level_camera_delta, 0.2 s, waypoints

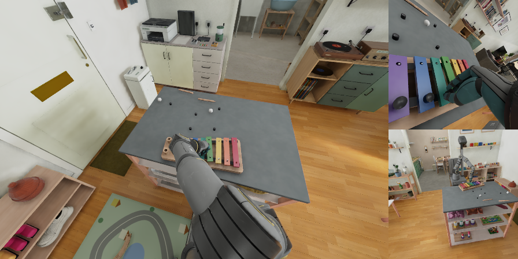R 28 581 302, 0 100 0, 86 0 52, 8, tips 12 28 104, 18 46 106, 3 49 105. Base. Head 15 52. Camera 664, -1 79 61, 100 1 0

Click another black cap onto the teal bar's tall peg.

R499507500500500500492t501511497i499492497m500496498 B500500500 E499500
